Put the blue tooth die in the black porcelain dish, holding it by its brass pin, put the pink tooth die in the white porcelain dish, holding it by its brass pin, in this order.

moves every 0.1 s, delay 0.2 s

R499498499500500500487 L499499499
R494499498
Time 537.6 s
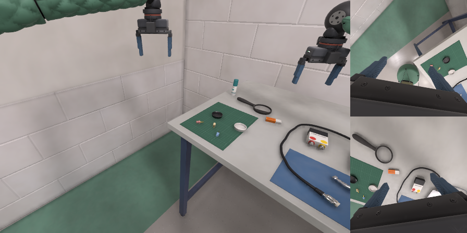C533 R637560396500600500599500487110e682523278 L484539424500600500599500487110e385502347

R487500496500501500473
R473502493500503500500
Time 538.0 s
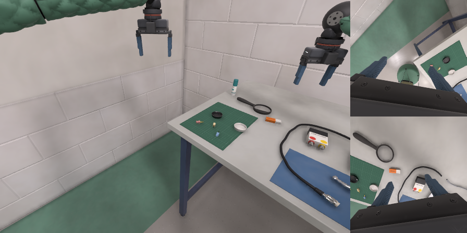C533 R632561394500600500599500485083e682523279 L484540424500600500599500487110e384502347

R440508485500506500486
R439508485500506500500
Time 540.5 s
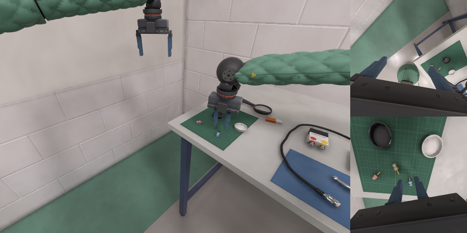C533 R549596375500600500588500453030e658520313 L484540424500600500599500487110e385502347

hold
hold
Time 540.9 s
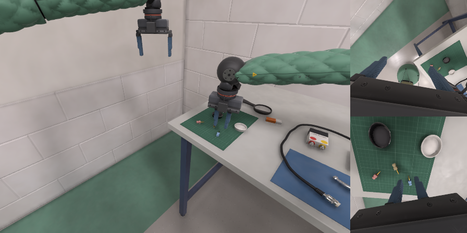C533 R550595375500600500588500453030e658520313 L484540424500600500599500487110e385502347

R501510499501501501500
R500513499
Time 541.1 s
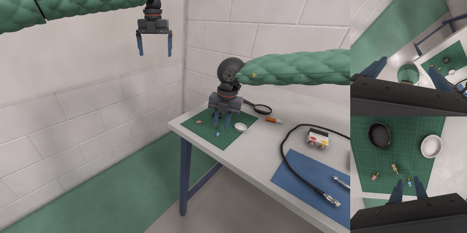C533 R550597375500600500588499453017e658520313 L484539424500600500599500487110e385502347

R500512499
R500509499
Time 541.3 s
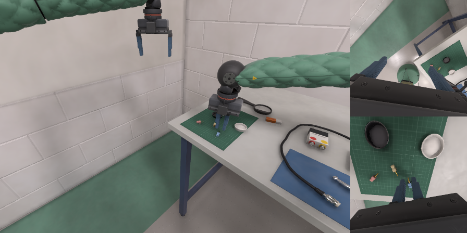C533 R550600375499600500588501452017e658522313 L484539424500600500599500487110e385502347

R500505499
R500502499
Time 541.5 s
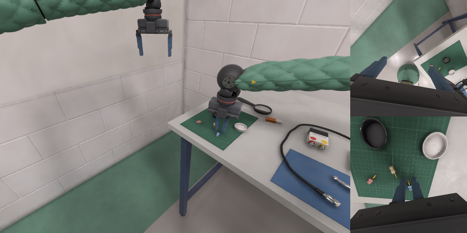C533 R550602375500600500588501453017e658523313 L484539424500600500599500487110e385502347

hold
hold
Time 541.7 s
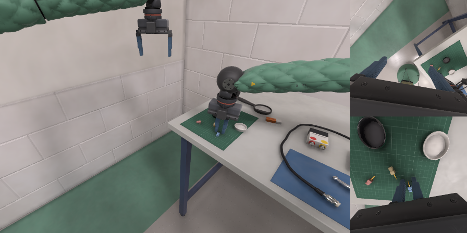C533 R550603375500600500588501453017e658524314 L484539424500600500599500487110e385502347

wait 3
R499499499
hold
hold
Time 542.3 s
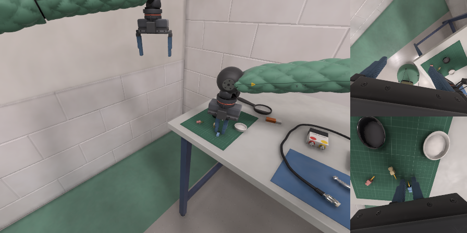C533 R550603375500600500588501453017e658524314 L484539424500600500599500487110e385502347

hold
R500498499500500500483
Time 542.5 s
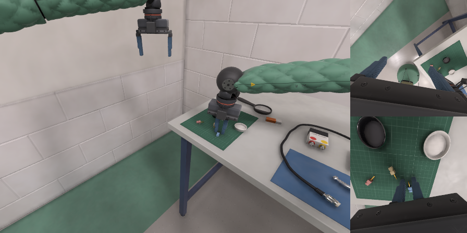C533 R550603375500600500588501453017e658524314 L484539424500600500599500487110e385502347

hold
R500499499
hold
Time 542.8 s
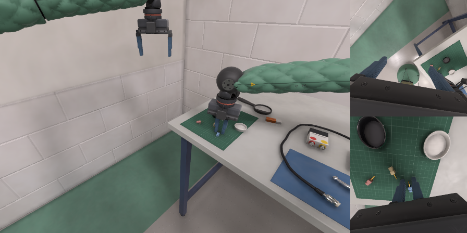C533 R550603375500600500588501453002e658524314 L484539424500600500599500487110e385502347

R500496499
R500490499500500499500
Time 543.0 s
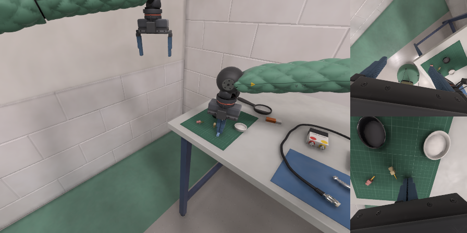C533 R550603375500600500588501453001e658524314 L484539424500600500599500487110e385502347

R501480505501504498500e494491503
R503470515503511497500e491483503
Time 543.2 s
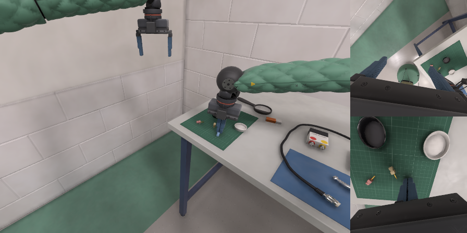C533 R550602375500600500588500452001e658523314 L484539424500600500599500487110e385502347

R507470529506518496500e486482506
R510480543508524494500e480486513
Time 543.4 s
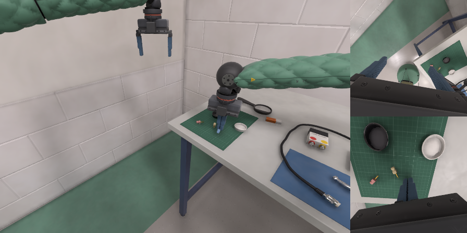C533 R551596378502600502584499446002e657519313 L484540424500600500599500487110e385502347

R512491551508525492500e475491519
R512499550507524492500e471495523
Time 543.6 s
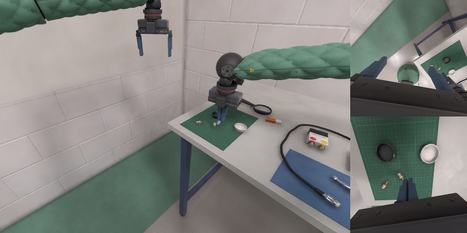C533 R553592387507600506574499433002e653515315 L484539424500600500599500487110e385502347

R510504542506520493500e473499522
R508506531505516494500
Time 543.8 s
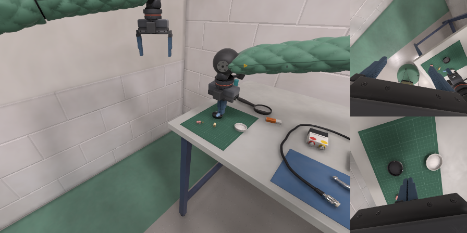C533 R555592398514599509561499421001e648513319 L484540424500600500599500487110e385502347

R506506517504510496500
R503505507502506498500
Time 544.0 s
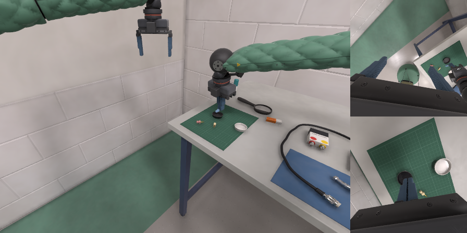C534 R557593405519598510551499414001e644512322 L484540424500600500599500487110e385502346

R501502502
hold
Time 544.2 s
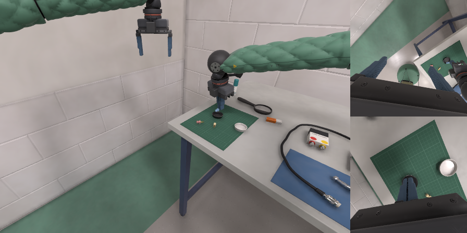C534 R558594407522597510546499411001e642513323 L484539424500600500599500487110e385502346

R501500499501500500500
hold
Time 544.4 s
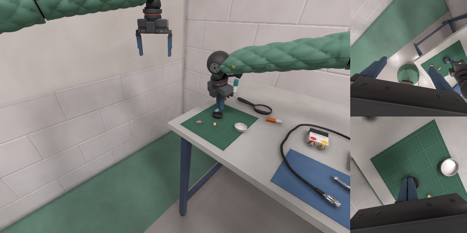C533 R558595408522597510546499411001e642513324 L484539424500600500599500487110e385502347

hold
hold
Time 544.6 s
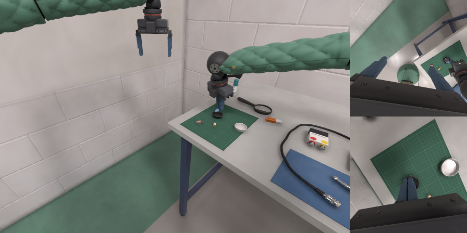C534 R558595407522597511546500411001e642513323 L484539424500600500599500487110e385502347

R500498499
R500499499
R500502498
R500506497
R500509497
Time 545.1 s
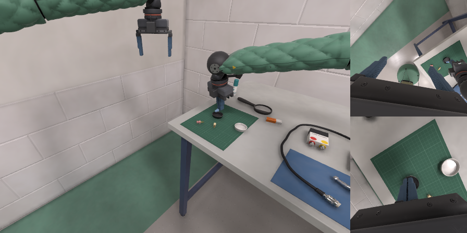C534 R558595407522597511546500411001e642513323 L484539424500600500599500487110e385502347

R500511498
R500508499
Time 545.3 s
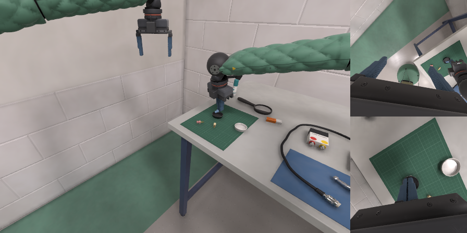C534 R558597407522597511546500411001e642514324 L484539424500600500599500487110e385502347

R500504499500500500510
R500500499500500500509
